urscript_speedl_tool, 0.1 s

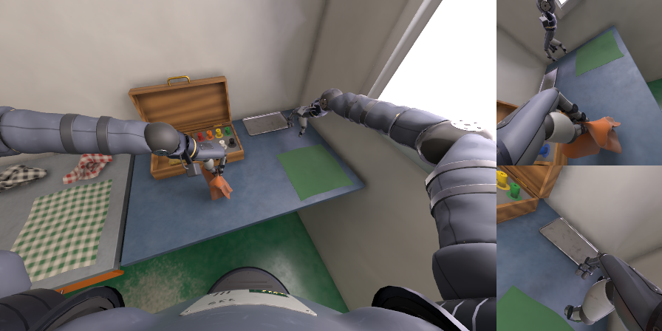R 216 490 597, 0 100 0, -41 0 91, 58, tips 15 11 124, 23 83 126, 6 83 125, -10 40 66, -22 40 59. L -100 444 326, 0 100 0, -78 0 -63, 0, tips 14 -39 125, 24 -48 125, 6 -50 126, -10 -43 56, -22 -42 51. Base. Head 0 52. Camera 592, 0 78 62, 100 0 0

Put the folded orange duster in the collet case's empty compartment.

speedl(in_tool([0.000, 0.000, 0.000, 0.00, 0.00, 0.00]), a=5) # right
rq_move(103) # right
set_thumb([0.000, 0.000, 0.000]) # right
set_index([0.000, 0.000, 0.000]) # right
set_middle([0.000, 0.000, 0.000]) # right
set_ring([0.000, 0.000, 0.000]) # right
set_little([0.000, 0.000, 0.000]) # right
speedl(in_tool([-0.043, 0.072, -0.025, 0.02, 0.02, -0.61]), a=5) # left
rq_move(255) # left
set_thumb([0.000, 0.000, 0.000]) # left
set_index([0.000, 0.000, 0.000]) # left
set_middle([0.000, 0.000, 0.000]) # left
set_ring([0.000, 0.000, 0.000]) # left
set_little([0.000, 0.000, 0.000]) # left
set_base([0.000, 0.000, 0.00])
set_head([0.00, 0.00])
